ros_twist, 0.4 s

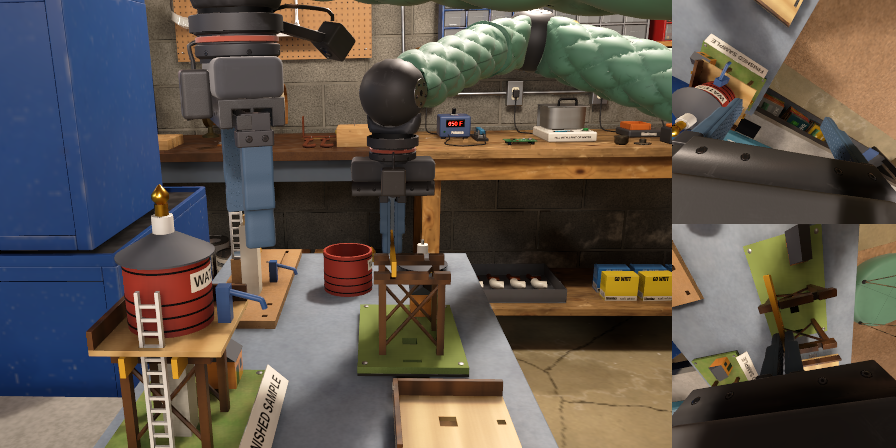R 620 -453 164, 0 0 -100, -94 33 0, 5. L 858 -160 298, 0 0 -100, 0 100 0, 110. Base. Camera 922 327 416, -26 -93 -26, -96 28 -2

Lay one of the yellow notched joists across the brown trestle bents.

right_twist: {linear: {x: 0.002, y: -0.001, z: -0.025}, angular: {x: 0.00, y: 0.00, z: 0.00}}
right_gripper: {position: 0.000}
left_twist: {linear: {x: 0.000, y: 0.000, z: 0.000}, angular: {x: 0.00, y: 0.00, z: 0.00}}
left_gripper: {position: 0.110}
cmd_vel: {linear: {x: 0.000, y: 0.000}, angular: {z: 0.000}}
